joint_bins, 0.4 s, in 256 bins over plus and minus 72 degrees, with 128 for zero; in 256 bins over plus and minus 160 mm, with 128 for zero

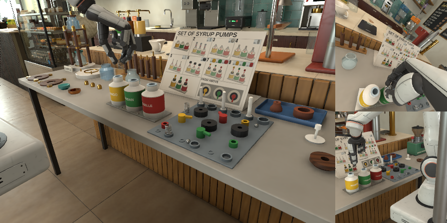R joints -18 2 120 -59 50 70, 583 70 187, 1 -1 -100, 82 -57 1, 9, tips 21 51 176, 34 79 178, 9 82 178, -15 61 79, -31 60 72. Torso joints 472. Base. Camera 19 -576 338, 73 55 -41, 59 -81 -4

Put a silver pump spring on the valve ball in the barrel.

122 135 126 124 129 138 0 128 128 128 128 128 128 128 128 128 128 128 128 128 128 128 128 128 128 128
